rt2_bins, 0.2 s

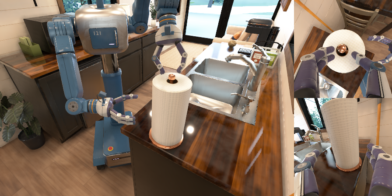R 668 99 155, 23 97 -2, 97 -23 -12, 121, tips 0 -69 146, 12 68 147, -12 69 147. L 691 240 326, 50 -2 -87, -35 -92 -18, 41, tips 0 30 145, 12 -29 146, -12 -29 147. Camera 1183 53 571, -80 16 -58, 20 98 0

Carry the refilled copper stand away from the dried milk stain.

0 128 128 128 128 128 128 10 128 128 128 128 128 128 128 128 128 133 128 118 126 129 128 214 128 126 128 128 129 128 128 129 128
